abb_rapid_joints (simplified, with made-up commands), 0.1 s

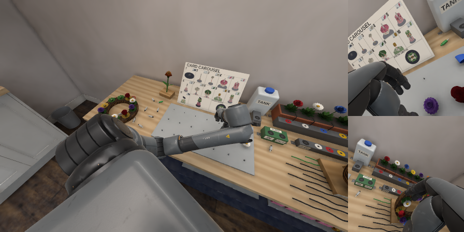R joints 30 79 2 127 74 -93 43, 520 -312 419, 0 0 -100, 100 0 0, 96, tips 17 -13 122, 29 106 123, 6 107 125, -18 107 121. L joints 20 12 -33 108 -14 -106 68, 544 135 143, -1 0 -100, -80 -60 1, 45, tips 17 -16 123, 26 -78 125, 6 -78 124, -13 -40 67. Torso joints 718. Base. Head 45 50. Camera 105 55 648, 46 46 -77, 71 -71 0
T_ROB_R: MoveAbsJ [29.5,78.9,1.6,126.6,74.2,-92.9,43.3], v10, fine, tool0;
T_ROB_R: g_MoveTo 96.0;
T_ROB_R: Set_thumb [16.8,-12.7,121.9];
T_ROB_R: Set_index [29.1,106.0,123.5];
T_ROB_R: Set_middle [5.6,107.0,124.6];
T_ROB_R: Set_ring [-18.0,106.8,121.1];
T_ROB_L: MoveAbsJ [20.0,12.5,-33.2,108.2,-14.4,-106.5,68.3], v10, fine, tool0;
T_ROB_L: g_MoveTo 45.4;
T_ROB_L: Set_thumb [17.1,-16.0,123.4];
T_ROB_L: Set_index [26.4,-78.0,124.6];
T_ROB_L: Set_middle [5.6,-77.8,124.2];
T_ROB_L: Set_ring [-13.1,-40.4,66.7];
Set_torso [717.9];
Set_base [0.0,0.0,0.0];
Set_head [45.0,49.9];

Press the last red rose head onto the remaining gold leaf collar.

T_ROB_R: MoveAbsJ [29.5,78.9,1.7,126.5,74.3,-93.0,43.3], v10, fine, tool0;
T_ROB_L: MoveAbsJ [27.0,11.9,-38.6,99.4,-10.0,-104.8,75.9], v400, fine, tool0;
T_ROB_L: g_MoveTo 45.0;
T_ROB_L: Set_thumb [17.0,-16.3,123.4];
T_ROB_L: Set_index [26.4,-78.5,124.5];
T_ROB_L: Set_middle [5.6,-77.7,124.2];
T_ROB_L: Set_ring [-13.2,-40.4,66.9];
Set_head [44.9,49.9];
